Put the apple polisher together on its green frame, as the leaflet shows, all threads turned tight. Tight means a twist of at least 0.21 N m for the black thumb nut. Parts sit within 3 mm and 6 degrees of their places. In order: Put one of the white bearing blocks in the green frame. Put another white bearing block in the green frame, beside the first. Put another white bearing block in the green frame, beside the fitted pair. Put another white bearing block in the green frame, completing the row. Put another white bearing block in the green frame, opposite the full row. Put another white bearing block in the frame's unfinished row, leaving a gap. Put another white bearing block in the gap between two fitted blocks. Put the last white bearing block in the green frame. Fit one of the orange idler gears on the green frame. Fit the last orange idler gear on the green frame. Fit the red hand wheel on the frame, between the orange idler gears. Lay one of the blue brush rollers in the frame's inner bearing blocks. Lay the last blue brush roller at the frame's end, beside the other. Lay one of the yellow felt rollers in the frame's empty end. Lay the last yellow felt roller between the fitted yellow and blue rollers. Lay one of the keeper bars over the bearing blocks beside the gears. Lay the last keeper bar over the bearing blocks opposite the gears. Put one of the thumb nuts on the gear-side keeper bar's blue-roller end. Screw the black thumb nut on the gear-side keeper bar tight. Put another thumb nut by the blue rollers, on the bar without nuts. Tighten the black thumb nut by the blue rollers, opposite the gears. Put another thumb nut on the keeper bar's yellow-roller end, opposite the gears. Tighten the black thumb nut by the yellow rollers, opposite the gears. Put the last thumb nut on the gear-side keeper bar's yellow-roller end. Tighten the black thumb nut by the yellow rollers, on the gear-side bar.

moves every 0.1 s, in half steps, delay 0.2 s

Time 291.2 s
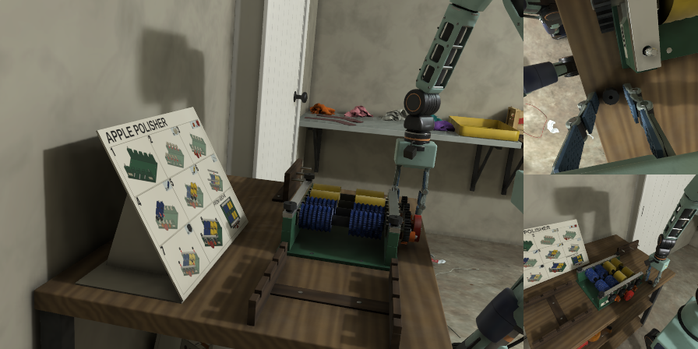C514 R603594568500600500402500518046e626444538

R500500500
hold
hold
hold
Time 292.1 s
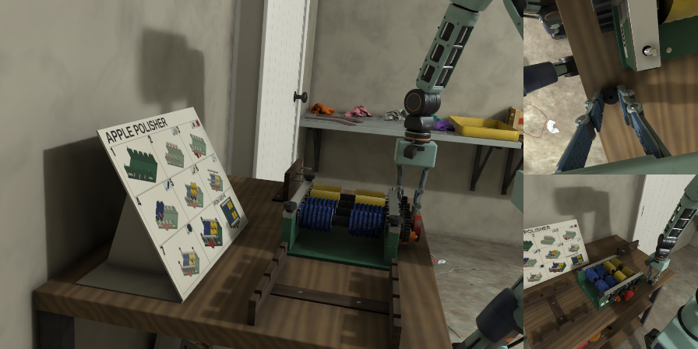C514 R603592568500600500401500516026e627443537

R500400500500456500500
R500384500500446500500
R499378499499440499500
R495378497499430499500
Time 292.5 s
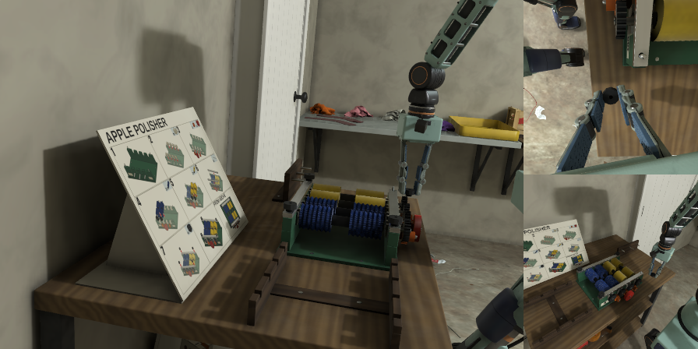C514 R603571568499600500401499488026e643434527

R488386492500420497500
R482402486501412499500
R477426480499410499500
R472444477499408499500
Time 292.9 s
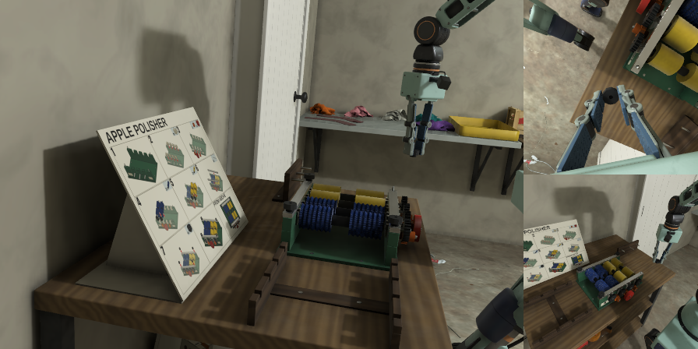C514 R601547566500600501424500435026e658430518

R470458476500408500500
R472474474500408500500
R473490476500408500500
R473510479499408499500
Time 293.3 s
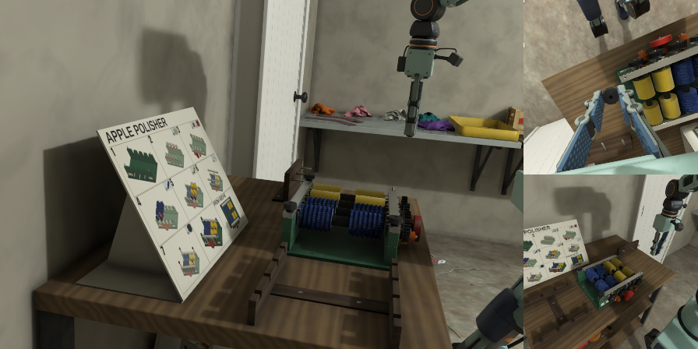C514 R595537561500600500482501402026e661430515

R477528480497408500500
R481548485499410501500
R487568488501410501500
R489588491501412501500
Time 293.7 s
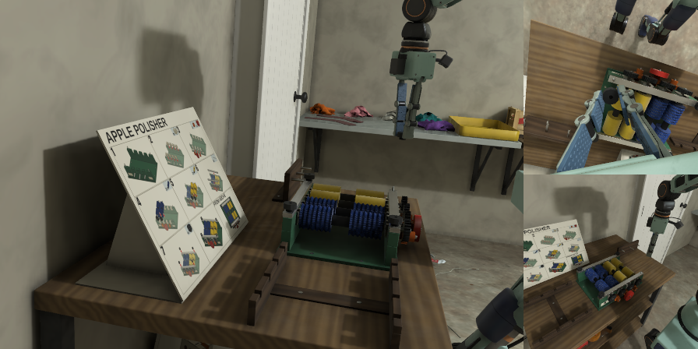C514 R590543557501600499549499413026e656431517

R493596493500416500500
R497586497500432500500
R499564499501456501500
R500534500500478503500
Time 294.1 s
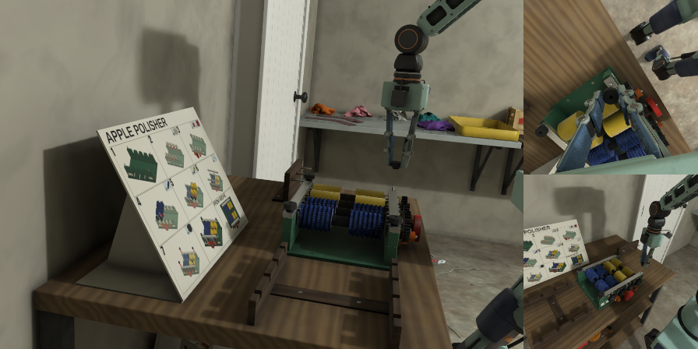C514 R589562555502600499590498456026e644433523

hold
hold
R501498499
hold
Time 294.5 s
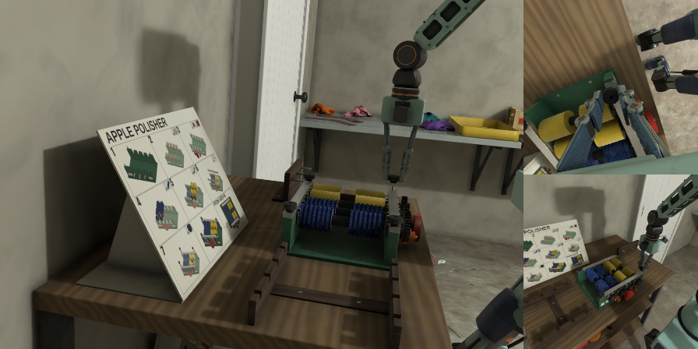C514 R589566555500600499594500465026e642434524

hold
R500504500
R500510500500498500500
R500518500
R501520501
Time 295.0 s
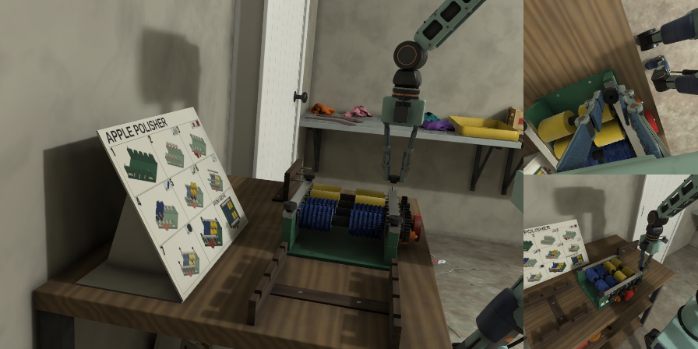C514 R589567555500600499594499465026e641434525

hold
R500504500
hold
hold
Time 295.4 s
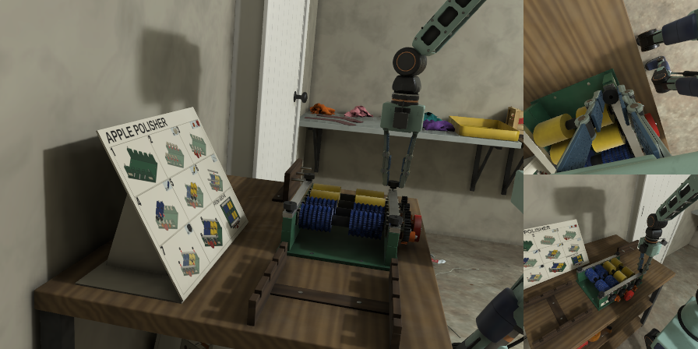C514 R589570555500600499594499466026e640435526

R500502500
R500506500500508500500
R500504500500550500500
R500502500501594501500
R500502500501614501500
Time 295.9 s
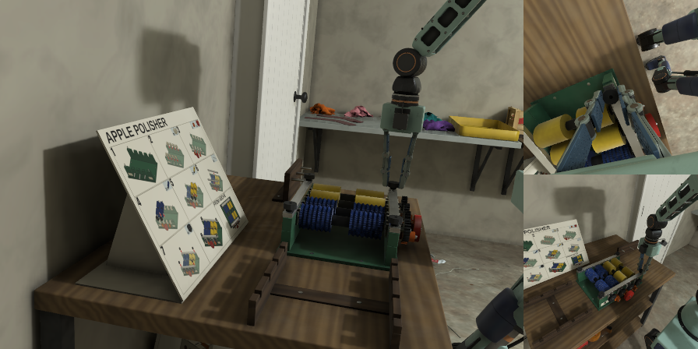C514 R589571555500600499591499459026e639435525

R500502500500618500500
R500502500500620500500
R500502500500618500500
R500502500500618500500
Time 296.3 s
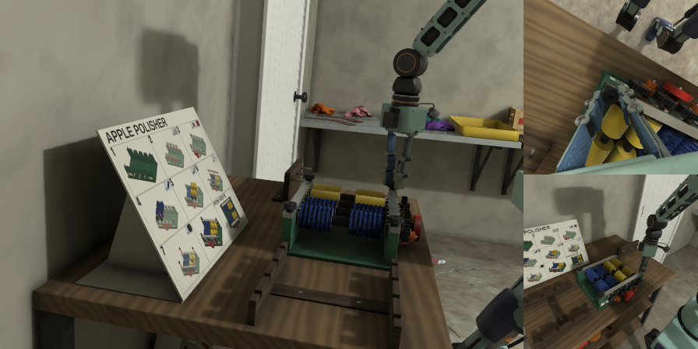C514 R589571555500600500530500405026e638435523

R500502500500618500500
R501502501499618501500
R501502501499620501500
R500502500500618500500
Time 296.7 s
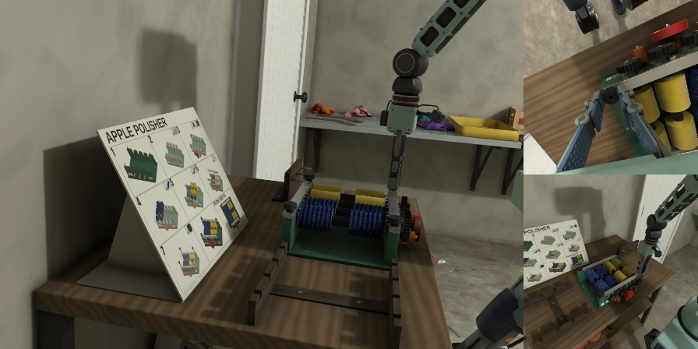C514 R589571555500600500445500417026e636436520

R500502500500618500500
R500502500499618501500
R500502500499618501500
R500502500500620500500
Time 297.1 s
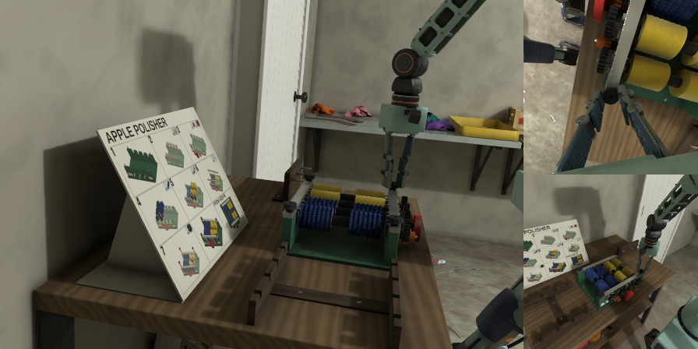C514 R589571555500600500400500490026e634436516

R500502500500618500500
R500502500500618500500
R500502500500618500500
R500502500500620500500
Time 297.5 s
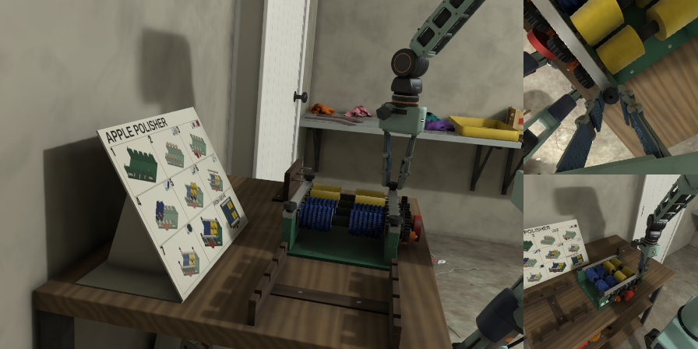C514 R589571555500600500430500571026e631437512

R500502500500618500500
R500502500500616500500
R500502500500618500500
R500502500500618500500e469522456
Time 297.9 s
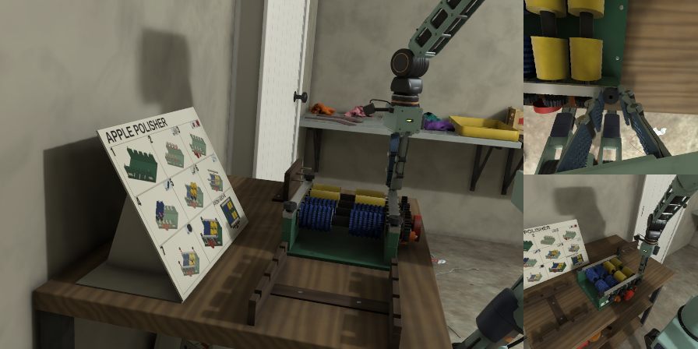C514 R589571555501600500511500599026e626439505

R500502500500610500510e452540431
R500500500501570501500e458536441
R499500501501526501500
hold
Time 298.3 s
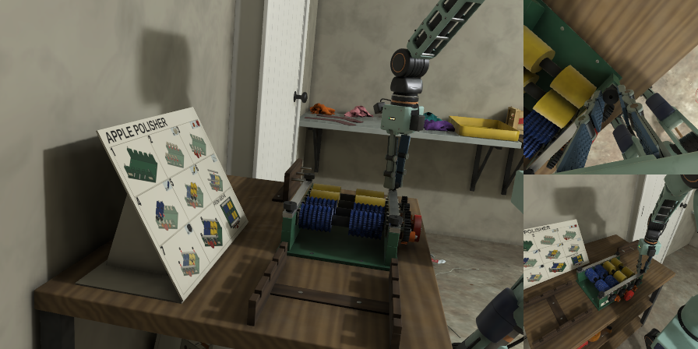C514 R589571555501600500580500559031e619446494

R501502501500492500500e497504497
R501500499500450500500e500500500
R501500499500406500500
R501500499501386499500
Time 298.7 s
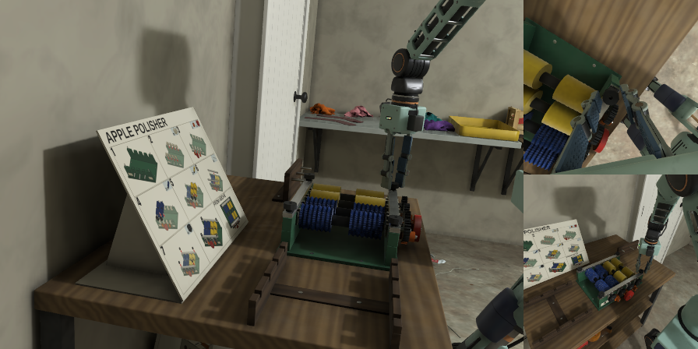C514 R589571555500600500579500561036e618446493

R501500501501380499500e537472550
R500500500501382499500
R499500501500382500500
R499500499500382500500
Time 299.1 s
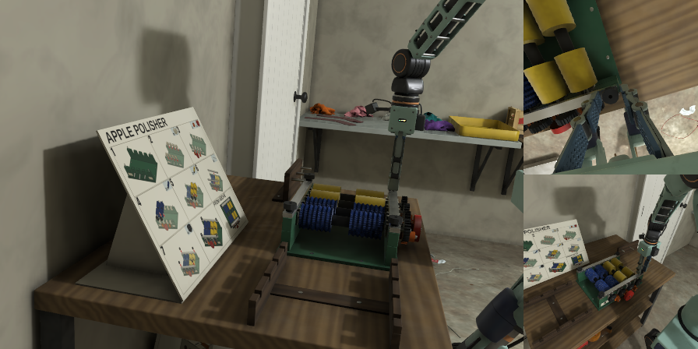C514 R589571555500600500507500600036e625441502

R500500500500384500500
R501500499501382499500
R500500500501382499500
R500500500500380500500
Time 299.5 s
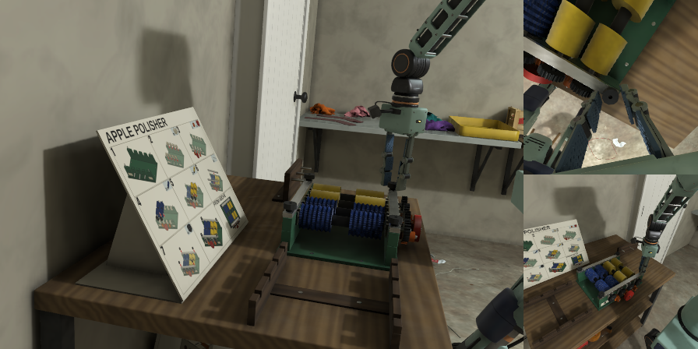C514 R589571555500600500427500568036e630438510

R500500500499382499500
R500500500500384500500
R500500500500382500500
R500500500500382500500
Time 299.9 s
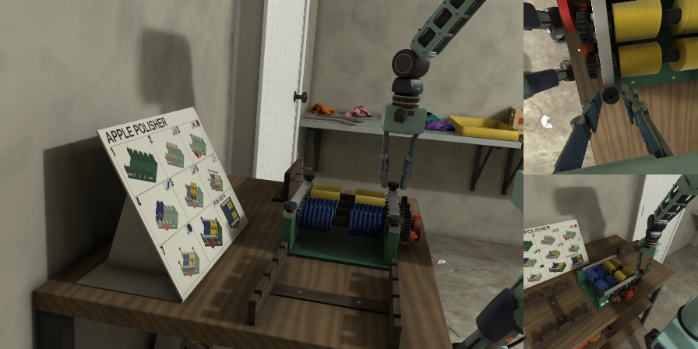C514 R589571555500600500401500486036e633436515

R500500500500382500500
R500500500501382499500
R500500500501382499500
R500500500500382500500
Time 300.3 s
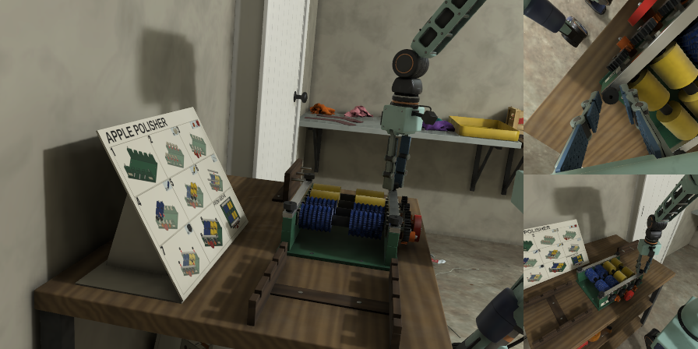C514 R589571555500600500449500414036e635436519

R500500500500382500500
R500500500500382500500
R500500500500384500500
R500500500500384500500
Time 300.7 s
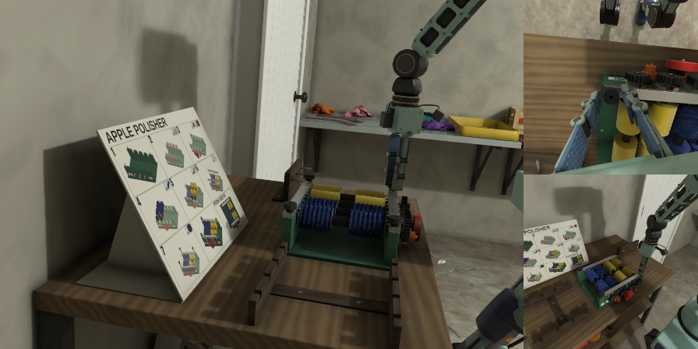C514 R589571555500600500535500406036e637435523

R500500500500382500500
R500500500500380500500
R500500500501390501482
R500500500501432501500
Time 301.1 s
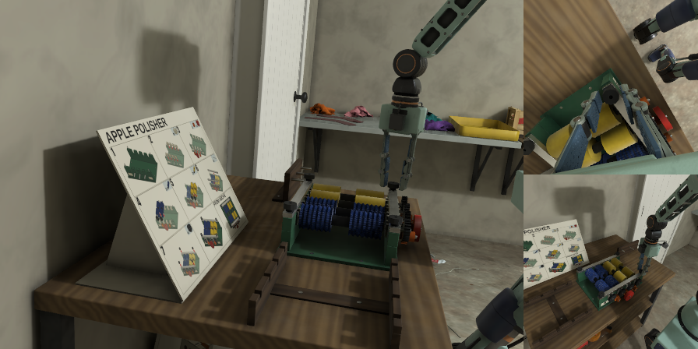C514 R589571555500600499595500467036e639435526

R501500499500476500500
hold
hold
hold
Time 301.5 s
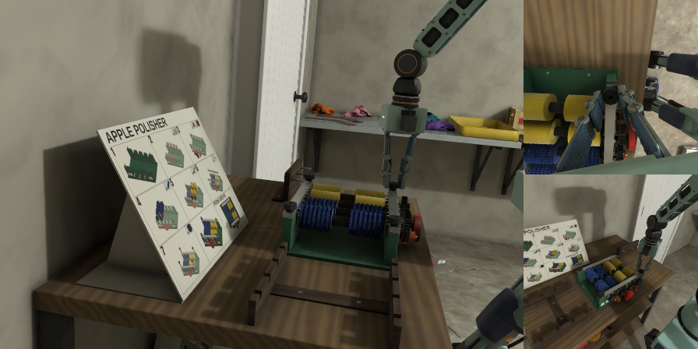C514 R589571555500600500600500509027e640435527

hold
R500500500500550500500e494500487
R500500500500600500500
R500500500500618500500
R500500500500618500500
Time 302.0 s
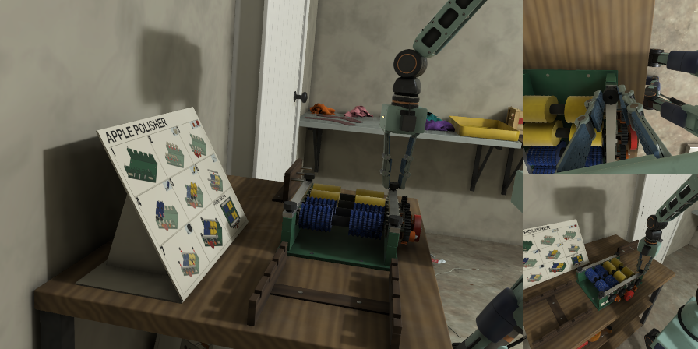C514 R589571555500600500599500484026e639435525

R500500500500616500500
R500500500499618501500
R500500500499620501500
R500500500500620500500
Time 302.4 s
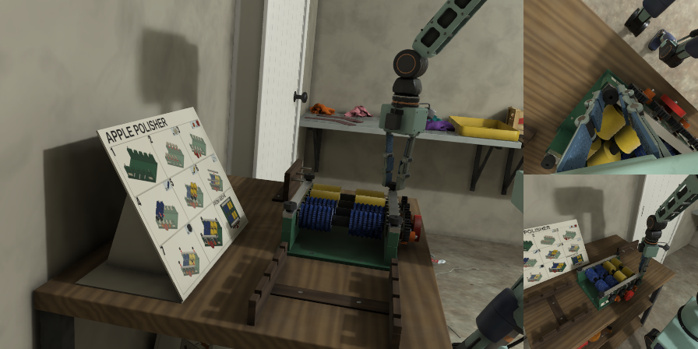C514 R589571555500600500550500413026e637435522

R500500500499618499500
R500500500499618501500
R500500500499618501500
R500500500499618501500
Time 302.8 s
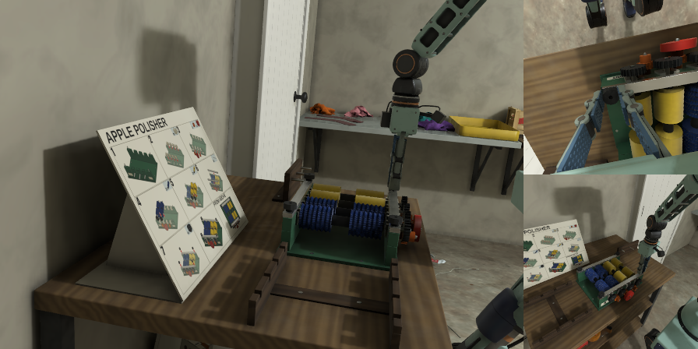C514 R589571555500600500464500407026e635436519

R500500500499616501500
R500500500499618501500e484504476
R500500500499620501500
R500500500500618500500
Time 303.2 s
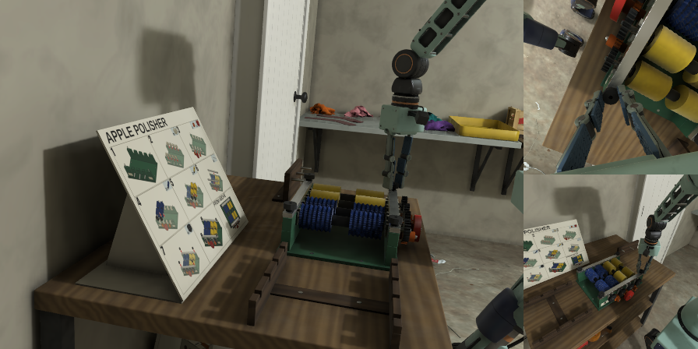C514 R589571555500600500405500469026e633437515

R501500501500618500500
R501500501500616500500
R501500501500618500500
R501500501500618500500
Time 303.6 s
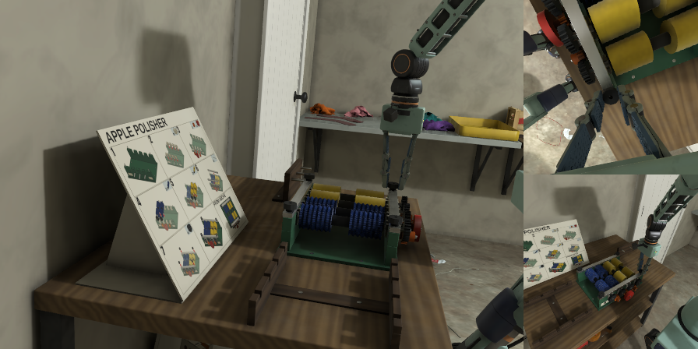C514 R589571555500600500416500555026e629438510

R501500501500618500500
R501500501500618500500
R501500501500618500500
R501498501500618500500
